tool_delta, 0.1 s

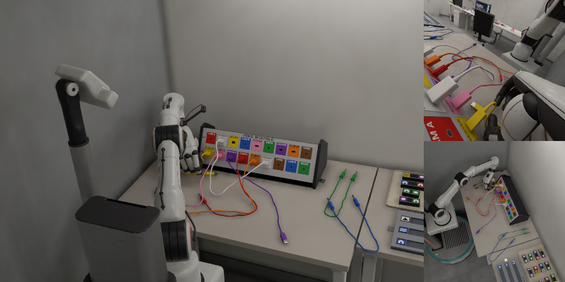R -126 1151 1779, 28 96 -2, 3 -3 -100, 11, tips 25 43 154, 25 88 156, 9 62 105, -14 57 93, -30 56 84. Base. Camera 1178, -3 50 87, 100 7 0

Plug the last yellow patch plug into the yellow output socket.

R481500504501497489491t500504499i500496498m500500498r500500498l500500498 B500500500
